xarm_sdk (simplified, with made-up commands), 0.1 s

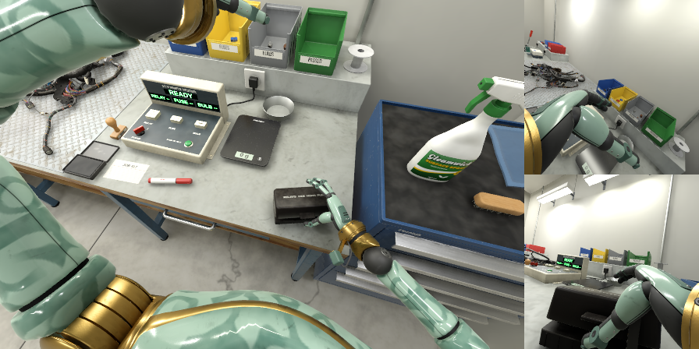R 409 -24 73, 24 78 -58, 83 14 54, 81, tips 13 -17 100, 18 95 100, 3 96 102. L 462 153 470, 78 -44 -45, -46 -88 6, 81, tips 13 10 103, 18 -89 104, 3 -89 105. Camera 123 19 596, 54 15 -83, 27 -96 0
right.set_servo_cartesian([409.4, -24.5, 73.3, 137.1, -37.9, 129.2])
right.set_gripper_position(850)
right.move_thumb(12.9, -16.8, 99.6)
right.move_index(18.0, 95.5, 100.5)
right.move_middle(3.3, 95.8, 101.8)
left.set_servo_cartesian([462.1, 153.4, 470.4, 172.1, -63.0, -20.6])
left.set_gripper_position(850)
left.move_thumb(12.7, 10.3, 103.3)
left.move_index(17.8, -89.0, 104.3)
left.move_middle(3.4, -89.5, 105.3)

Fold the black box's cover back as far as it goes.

right.set_servo_cartesian([417.6, -19.1, 85.4, 135.3, -37.9, 130.2])
right.move_thumb(12.6, -16.9, 99.3)
right.move_index(18.0, 95.3, 100.6)
right.move_middle(3.4, 96.5, 101.4)
left.set_servo_cartesian([462.5, 153.9, 470.1, 172.1, -63.1, -20.6])
